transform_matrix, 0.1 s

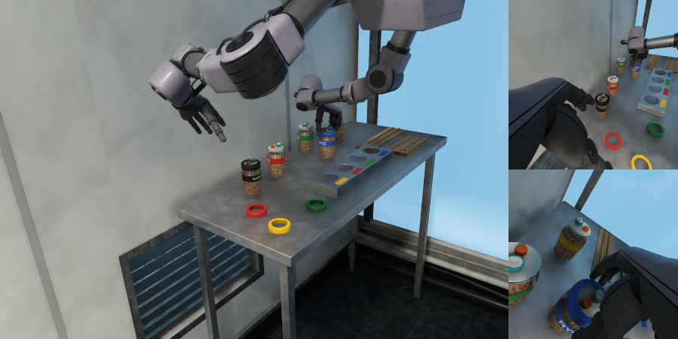R 448 -328 116, 0 0 -100, -17 -98 0, 76, tips 14 2 124, 25 93 125, 5 94 125, -12 42 60, -27 39 54. L 351 331 321, -32 -38 -87, -77 64 0, 96, tips 15 12 123, 26 -105 124, 5 -106 125, -16 -106 122, -40 -102 103. Base. Camera -481 1096 687, 63 -67 -39, -75 -66 -7
right matrix: 0.985 -0.173 -0.002 0.448 -0.173 -0.985 -0.004 -0.328 -0.001 0.004 -1.000 0.116; gripper: 0.076; thumb: 0.014 0.002 0.124; index: 0.025 0.093 0.125; middle: 0.005 0.094 0.125; ring: -0.012 0.042 0.060; little: -0.027 0.039 0.054
left matrix: -0.555 -0.767 -0.323 0.351 -0.666 0.642 -0.380 0.331 0.499 0.004 -0.867 0.321; gripper: 0.096; thumb: 0.015 0.012 0.123; index: 0.026 -0.105 0.124; middle: 0.005 -0.106 0.125; ring: -0.016 -0.106 0.122; little: -0.040 -0.102 0.103
base: 0.000 0.000 0.000

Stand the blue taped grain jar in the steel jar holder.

right matrix: 0.999 -0.051 -0.001 0.448 -0.052 -0.999 -0.004 -0.328 -0.001 0.004 -1.000 0.116; gripper: 0.079; thumb: 0.015 0.000 0.124; index: 0.025 0.095 0.125; middle: 0.005 0.097 0.125; ring: -0.012 0.041 0.065; little: -0.028 0.038 0.058
